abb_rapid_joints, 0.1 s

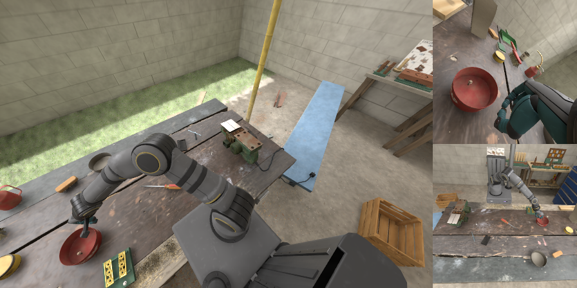R joints -22 50 36 90 -63 18 42, 404 441 906, -3 2 -100, 59 81 0, 1, tips 15 28 90, 15 47 92, 6 37 57. Torso joints 594. Base. Head -38 52. Camera -1 113 1560, 49 -39 -78, -62 -78 0
MoveAbsJ [-22.4,49.9,36.1,89.8,-63.5,17.7,42.0], vmax, fine, tool0;
g_MoveTo 0.8;
Set_thumb [14.6,28.4,90.4];
Set_index [15.5,46.9,92.0];
Set_middle [5.5,36.7,56.6];
Set_torso [594.3];
Set_base [0.0,0.0,0.0];
Set_head [-38.3,51.5];

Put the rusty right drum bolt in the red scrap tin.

MoveAbsJ [-28.4,55.5,34.6,80.9,-63.7,20.1,42.8], vmax, fine, tool0;
g_MoveTo 0.5;
Set_thumb [14.5,30.5,89.3];
Set_index [16.4,42.9,90.0];
Set_middle [5.5,36.8,56.6];
Set_head [-38.2,51.5];
